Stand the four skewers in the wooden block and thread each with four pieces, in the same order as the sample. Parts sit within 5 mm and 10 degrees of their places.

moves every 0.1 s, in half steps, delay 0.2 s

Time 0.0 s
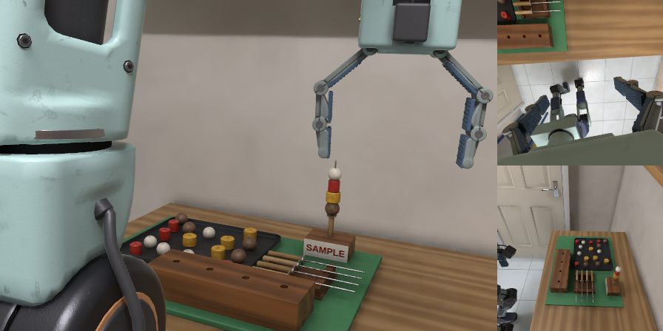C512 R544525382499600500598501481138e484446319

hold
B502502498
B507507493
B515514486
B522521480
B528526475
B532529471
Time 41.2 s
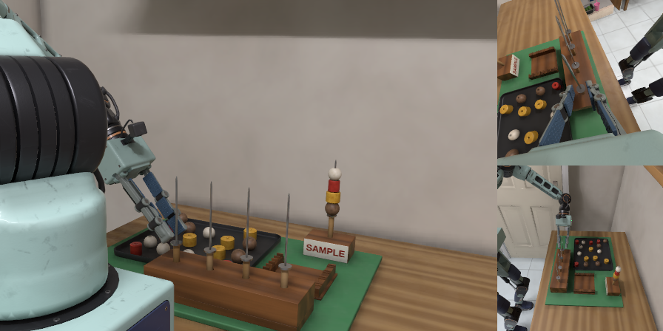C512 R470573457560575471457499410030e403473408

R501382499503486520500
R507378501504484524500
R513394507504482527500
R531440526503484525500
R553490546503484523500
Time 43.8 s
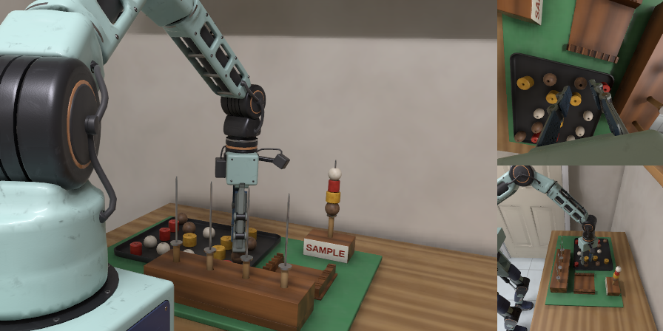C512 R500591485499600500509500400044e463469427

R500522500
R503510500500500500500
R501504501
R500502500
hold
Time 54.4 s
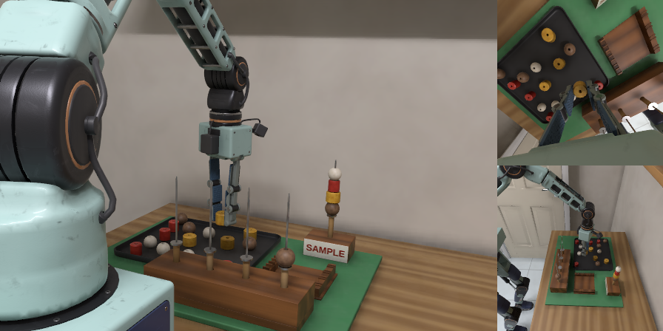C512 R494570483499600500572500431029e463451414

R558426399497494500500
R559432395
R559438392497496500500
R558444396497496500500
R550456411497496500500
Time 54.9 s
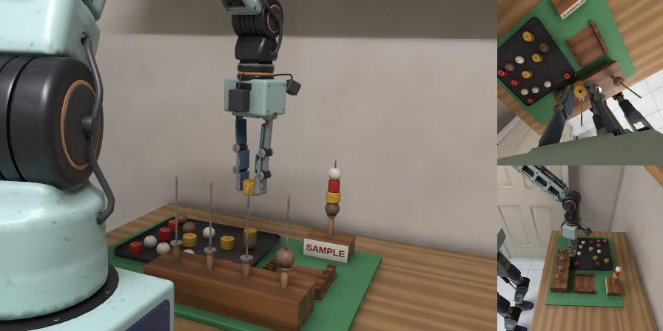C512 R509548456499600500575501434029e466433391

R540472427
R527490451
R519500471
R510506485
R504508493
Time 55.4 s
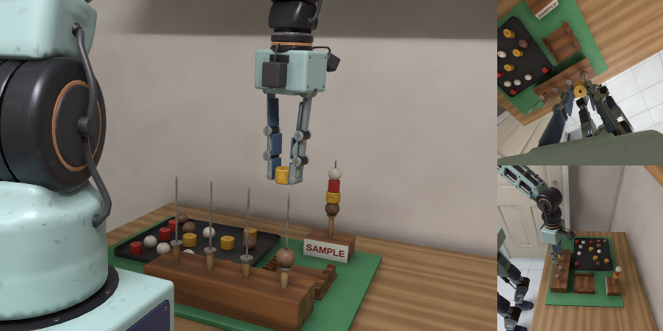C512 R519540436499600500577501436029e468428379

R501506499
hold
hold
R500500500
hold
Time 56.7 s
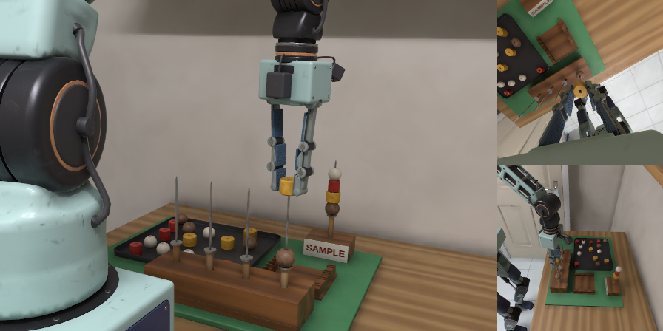C512 R520545435499600499577500436029e469429382

R500576500
R500570500
R500556500
R500536500
R501516499500500500514
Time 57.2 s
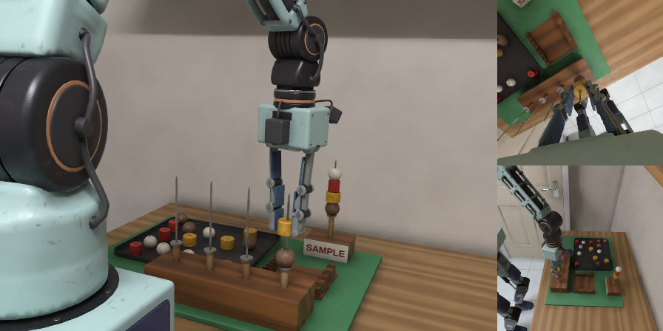C512 R520565435499600499577500436029e474435392

hold
hold
hold
hold
hold
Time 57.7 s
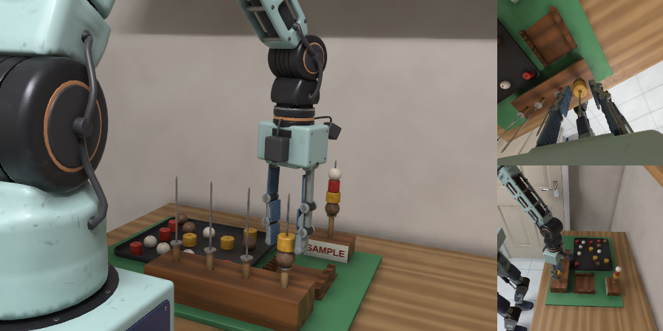C512 R520567434499600499577500436043e475436393

R500476500
R499446499500498500500
R499412499501494499500
R500388500503492500500
R496384501503492500500
R490396507501490499500
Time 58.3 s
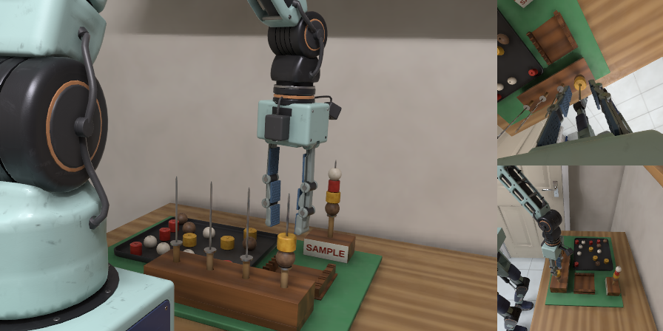C512 R520553434499600500579500438043e470429382

R466434525501490499500
R440478547501490499500
R419520563503488497500
R409548570503486497500e476510538
R407562571504486499500e474518551
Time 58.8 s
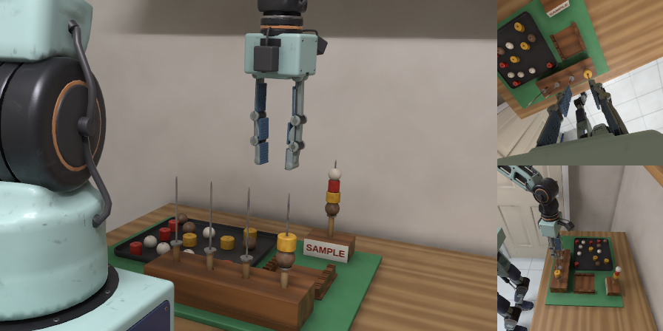C512 R510535442501600503584501446043e465426376

R409568570504488499493
R410570565504488499500
R412570567506490500500
R410572568
R412572567503498500500
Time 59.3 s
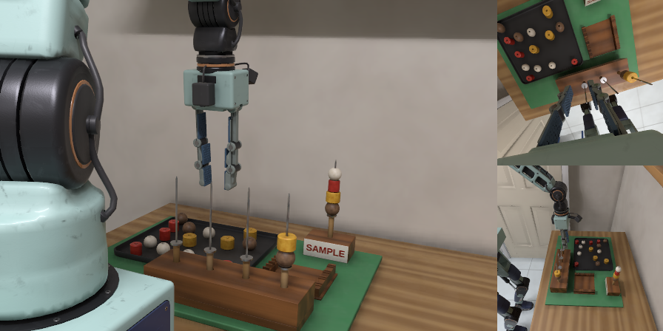C512 R483555462503600506590500457036e458433391

R410572568
R412570570
R414572567
R417570561
R430560552
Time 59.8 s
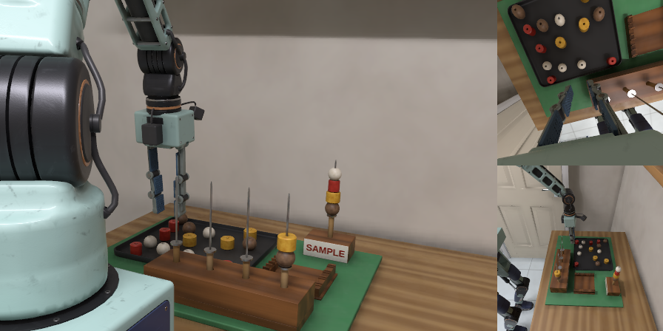C512 R462572479503600506591499458036e447448410

R451548539
R470534527
R480522517
R489514508
R496510504
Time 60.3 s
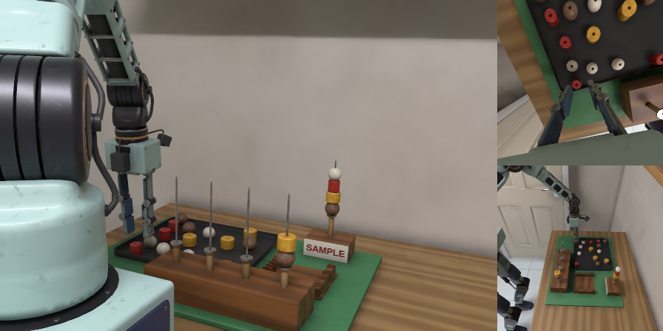C512 R447586490503600506591500458036e441460419

R499506501
hold
hold
hold
hold
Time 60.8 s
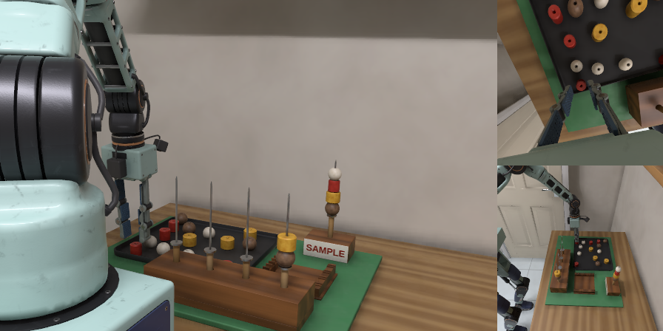C512 R446588491503600507591500458036e440461420

R503514500
R504530499
R501536499
R500532500
R500522500
R501512499
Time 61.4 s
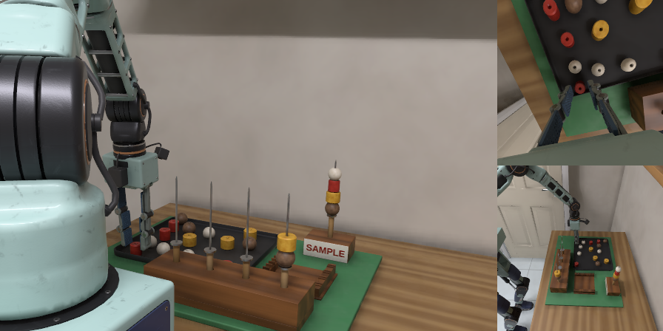C512 R446594491503600507591500458036e441464422

R500504500
hold
R500500500500500500485
hold
hold
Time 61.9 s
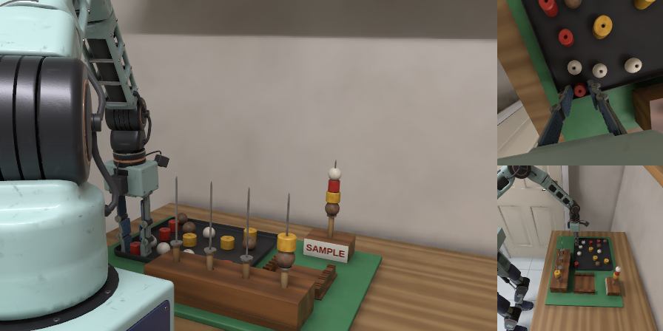C512 R446596491503600507591500458036e441465423

hold
hold
hold
R500474500500500500496
R501446499
R520418486
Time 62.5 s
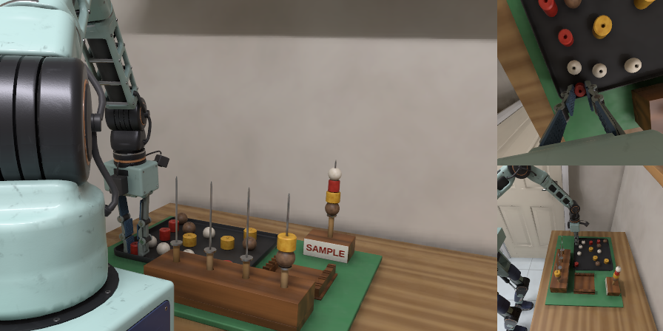C512 R446596491503600507591500458024e441464422

R541404471e516432451
R563402453
R577414441
R588424433
R591432430
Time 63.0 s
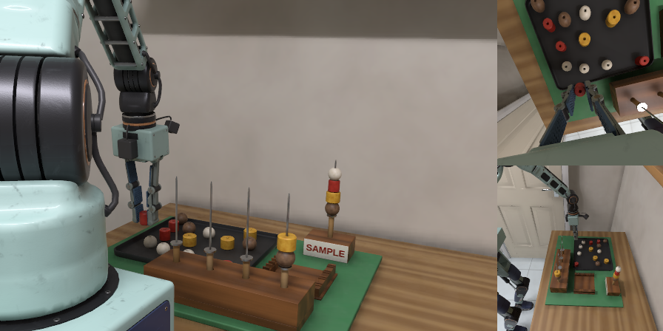C512 R457572483503600508591501458023e447445408

R594438430
R596440429
R597440428
R597438428
R596440429
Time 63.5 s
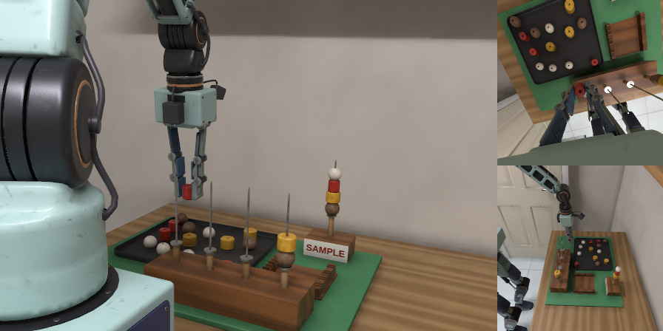C512 R484552462502600508591501458023e459431389

R596442429
R598448426
R598458426
R584480437
R563500453
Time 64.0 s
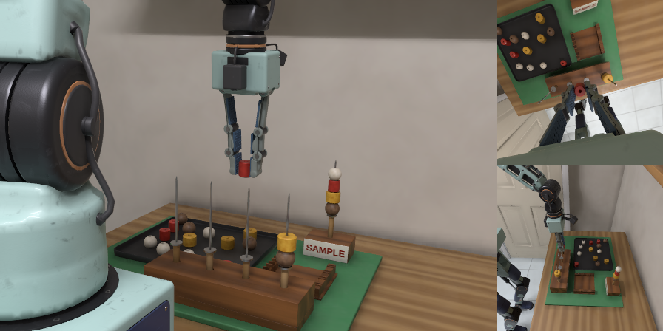C512 R508538444502600508591501458023e465425373

R537516472
R517522489
R506520497
R503514500
R500508500
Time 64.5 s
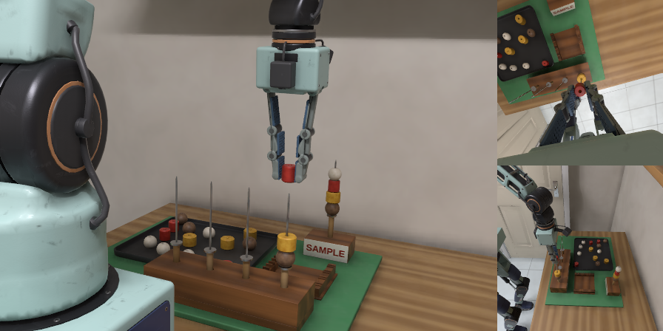C512 R520540434502600507591501458023e468426373

hold
hold
hold
hold
R500504500
R499510499
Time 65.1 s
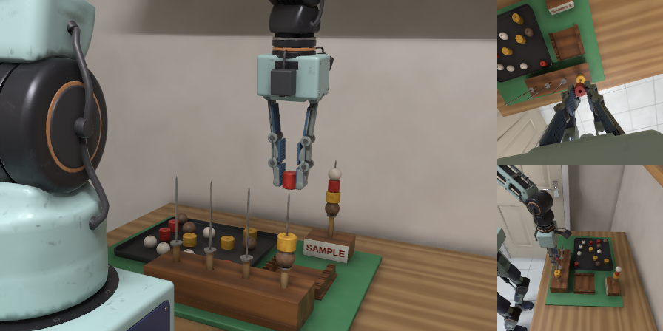C512 R520541434502600507591501458023e468426374

R497514500
R500518500
R500540500
R500562500
R500572500e509518544
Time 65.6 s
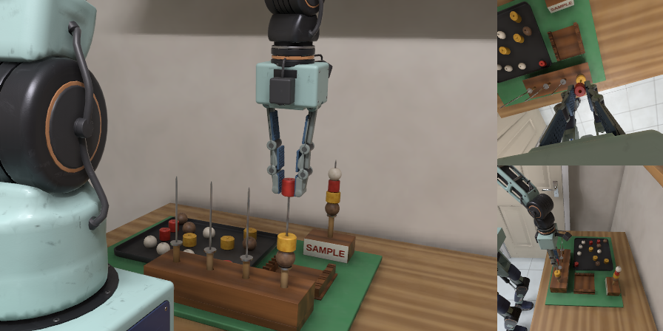C512 R520549434502600507591501458023e469427377

R500566500
R499544499
R501516499501500499513
R501502499
R500500500500500500500
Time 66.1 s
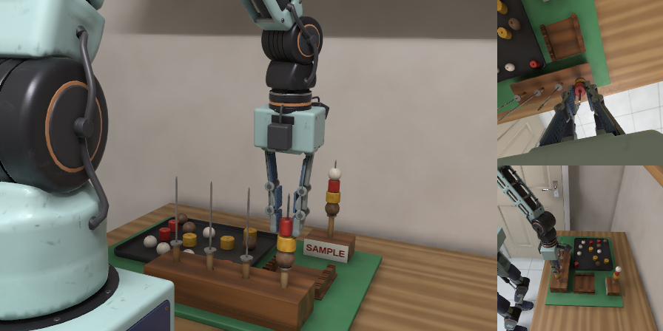C512 R520561434503600507591500458025e472431385

hold
hold
hold
R500476500500500500504
R500448500
R496412501
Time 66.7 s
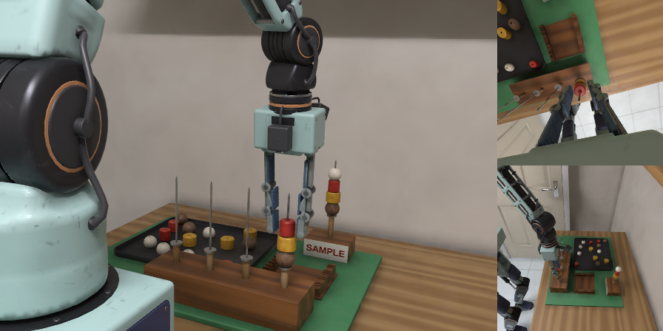C512 R520559434503600507591501458037e471430384

R491392508497500500500
R479398524496500501500
R464424541
R447478557496500501500
R433526571496500501500
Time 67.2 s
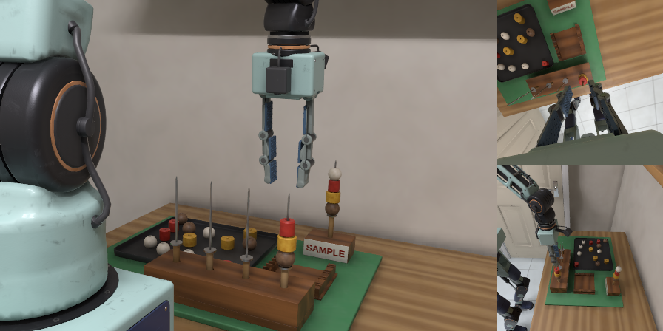C512 R516535439503600506591500458041e466425373

R430564577497500503500
R433582574497500503500
R436592571497500503500
R436594571497500503500
R434594570
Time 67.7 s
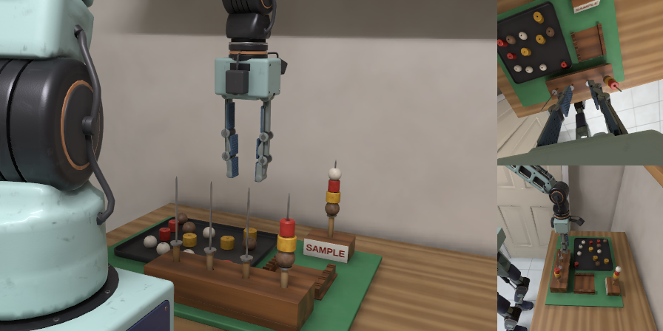C512 R500548457501600502591500458041e463433392

R436592569499500501500
R437592567
R438592566500500503500e475570572
R450578555
R466560539
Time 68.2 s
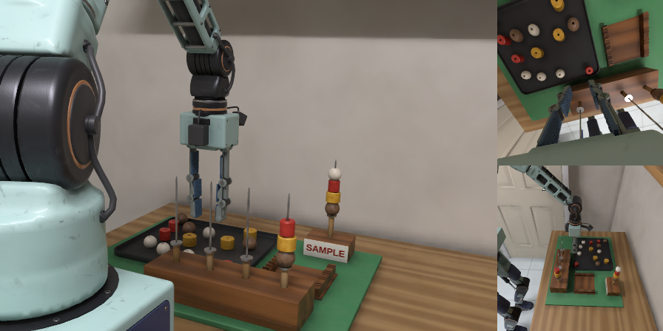C512 R482574476500600498591500458041e458451414

R479540524
R487526515
R493516510
R497512503
hold
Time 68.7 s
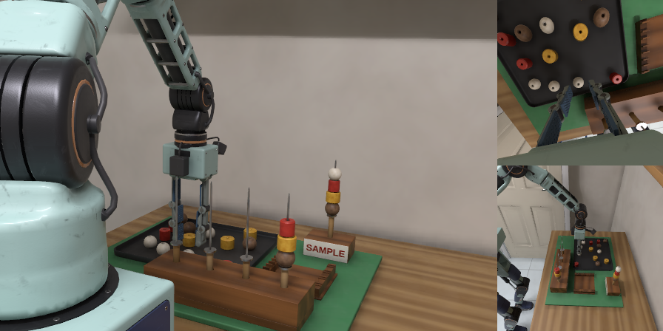C512 R475587484499600499591500458041e456460421

R500502500
hold
hold
hold
R500514500
R500530500
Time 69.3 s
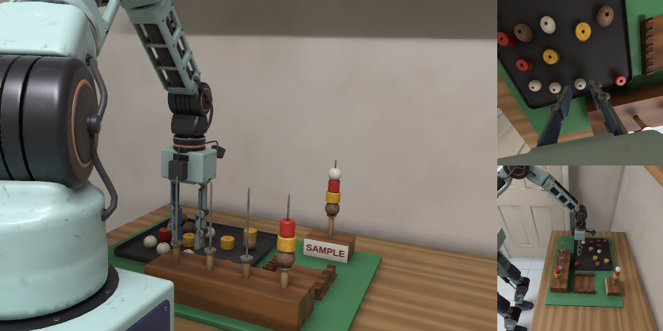C512 R475588484499600499591501458041e456460422

R500536500
R501532499
R500522500
R500512500
hold
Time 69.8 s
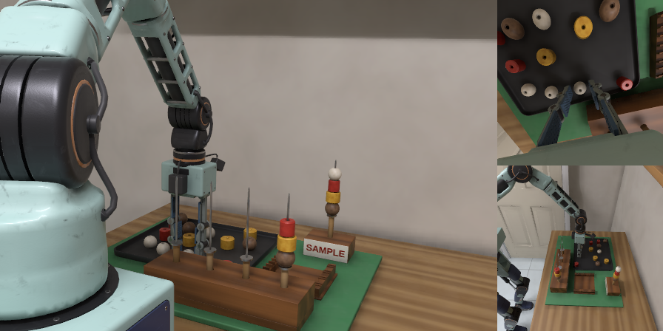C512 R475596484499600499591501458041e457465425

R500500500
R500500500500498500484
hold
hold
hold
hold
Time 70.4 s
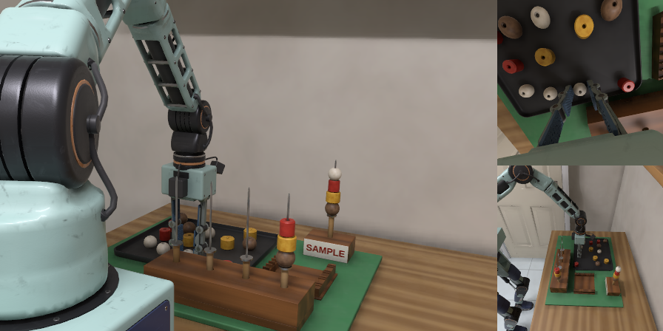C512 R475596484499600499591501459027e457465425

hold
R500478500
R501452499
R516430485
R531416466
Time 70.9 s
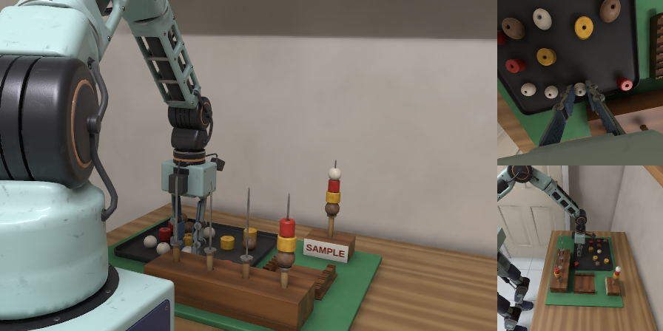C512 R475591484499600499591501459027e456462423

R550410448
R559412437
R564416431
R566420430
R569420427
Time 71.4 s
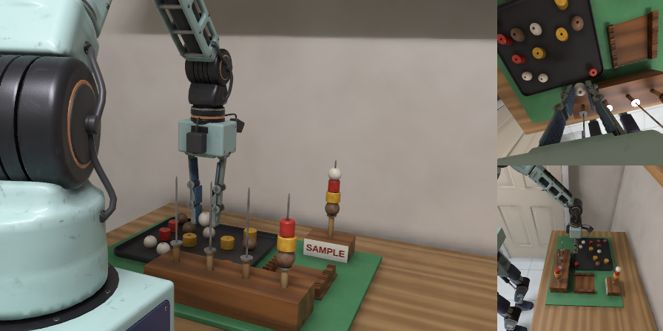C512 R489566468499600500591501459027e462443406

R567420426
R566422427497502500500
R569424427
R572430424
R572440424
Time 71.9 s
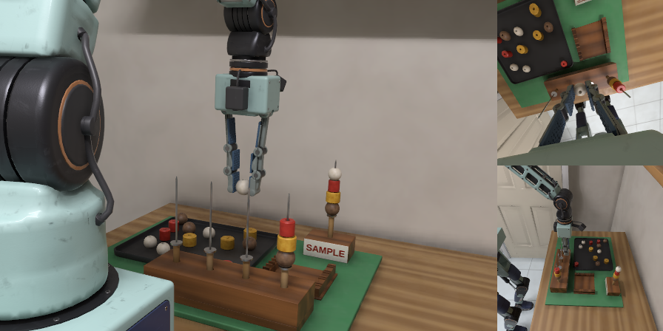C512 R506546450499600500591501458027e467431386

R557466438
R543492455
R526510475
R513518487
R504518496
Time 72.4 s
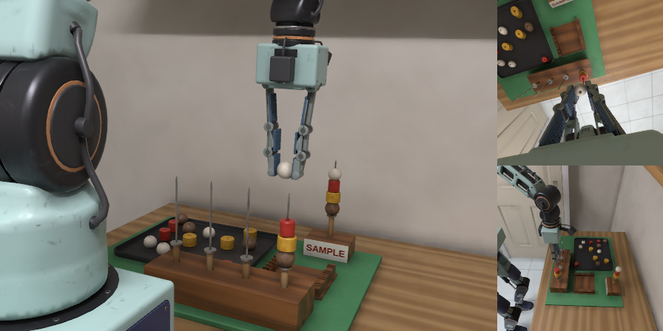C512 R520539435498600499591501458027e469427377

R503512500499500499500
hold
R500502500
hold
hold
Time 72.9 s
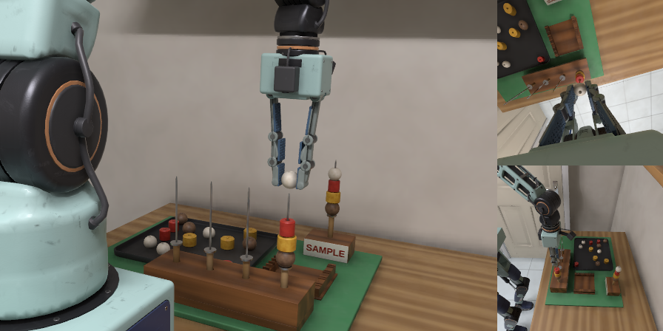C512 R520542434499600499591500458027e470428379

hold
R500504500
R499510501
R499514501
R500516500
R501526499e498506516
R499538499
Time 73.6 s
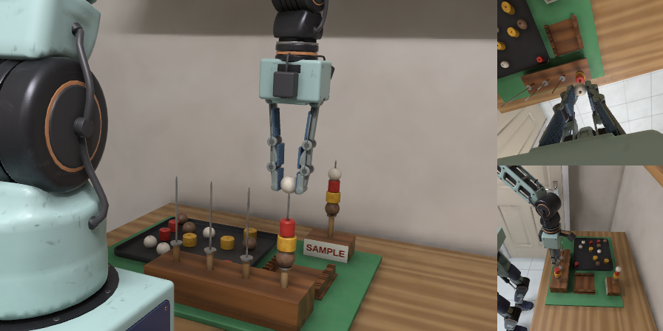C512 R520544435499600499591500458027e470428380

R499544501
R500540500
R500526500
R500512500501500499514
hold
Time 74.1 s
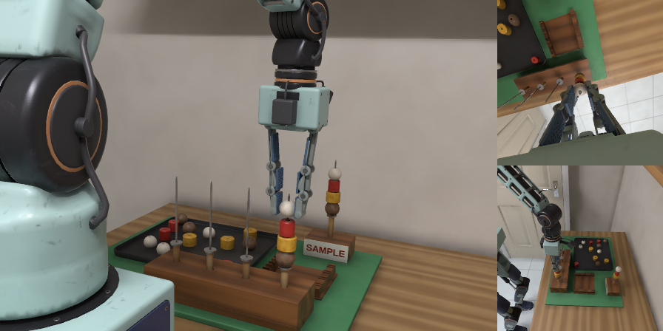C512 R520554435499600499591500458027e472431386

R500500500
hold
hold
hold
R500476500500500500503
R500452506
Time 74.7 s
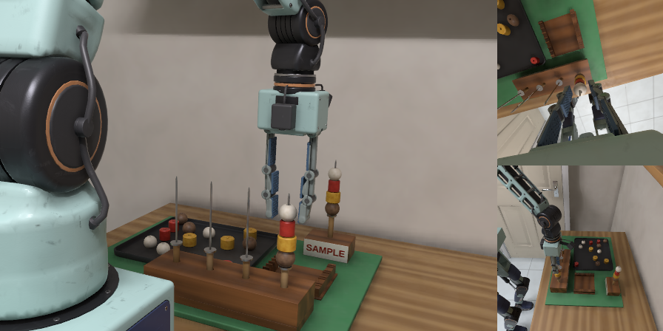C512 R520555434499600499591500458041e472431386

R494434523501506499500
R490432544501510499500
R484466572503514497500
R481512595506520497500
R479548607506524497500
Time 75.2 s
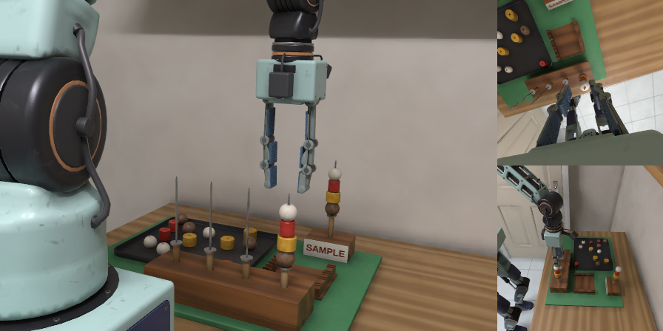C512 R518541444501600501588499452044e468429383

R478570606506524494500
R478580603507524493500
R479582602509524494500
R479584602509524494500
R478586600510524493500
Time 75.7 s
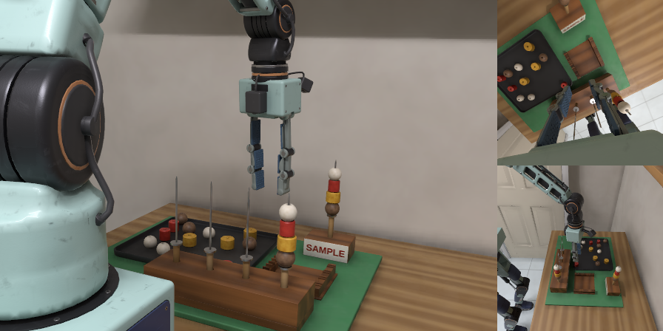C512 R512558472506600504574498433044e467444406

R478586597510524493500
R479584593509522494500
R485570576507514496500
R489554555504508499500e491562537
R495538535e495546524
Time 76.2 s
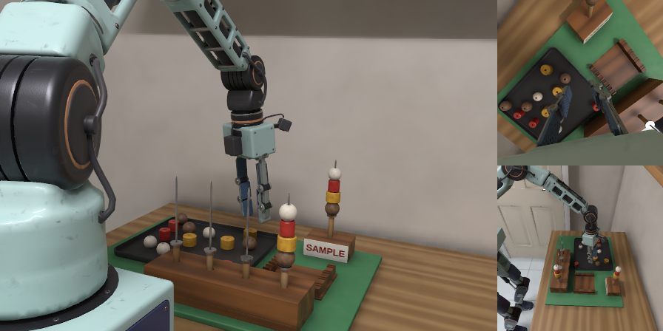C512 R507579496512599507560498420044e463467425

R497528523
R500518511503500500500
R500510506
hold
R500502500
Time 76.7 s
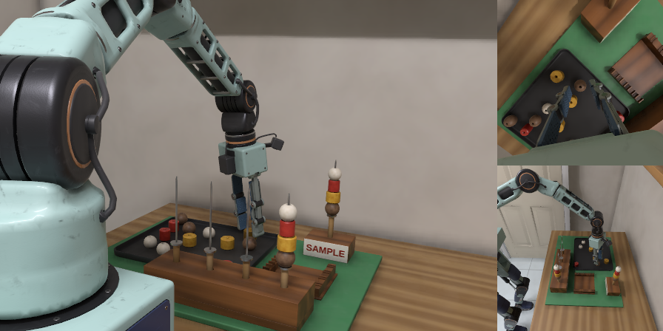C512 R506587503513599508558499418044e463475430

hold
hold
hold
R500516500
R500532500
